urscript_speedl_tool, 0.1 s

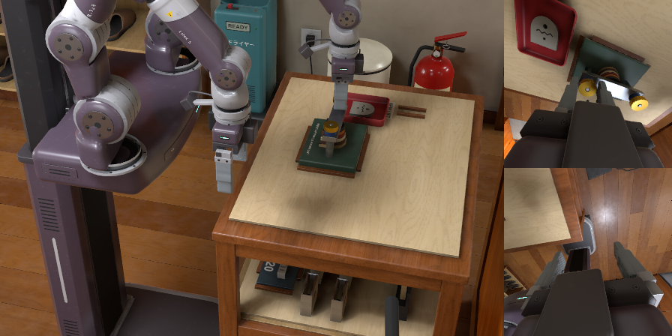R -45 968 1284, -1 100 0, -25 0 -97, 94. L 197 1048 1663, -1 100 0, -8 0 -100, 37. Base. Camera 1162, -1 60 80, 100 1 0

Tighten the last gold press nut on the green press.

speedl(in_tool([0.000, 0.000, 0.000, 0.00, 0.00, 0.00]), a=5) # right
rq_move(0) # right
speedl(in_tool([0.002, 0.000, 0.004, -0.02, 0.00, -2.22]), a=5) # left
rq_move(153) # left
set_base([0.000, 0.000, 0.00])
